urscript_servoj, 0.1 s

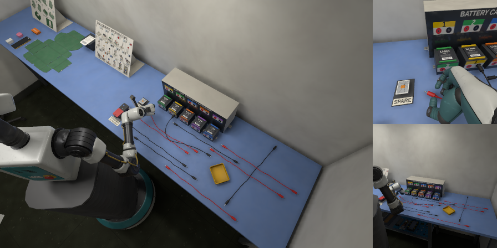R joints -8 18 112 -2 -66 87, 440 -342 64, 45 36 -82, 43 -89 -15, 11, tips 17 29 106, 17 65 108, 6 44 74, -10 40 66, -22 39 60. Torso joints 442. Base. Camera -332 -621 1207, 49 0 -87, -4 -100 -3
servoj([-0.1416, 0.3225, 1.9587, -0.0410, -1.1556, 1.5187])
rq_move(227)
set_thumb([0.017, 0.029, 0.106])
set_index([0.017, 0.065, 0.108])
set_middle([0.006, 0.044, 0.074])
set_ring([-0.010, 0.040, 0.066])
set_little([-0.022, 0.039, 0.060])
set_torso([0.442])
set_base([0.000, 0.000, 0.0000])

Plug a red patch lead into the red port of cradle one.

servoj([-0.1394, 0.3135, 1.9622, -0.0483, -1.1603, 1.5142])
set_little([-0.021, 0.039, 0.060])
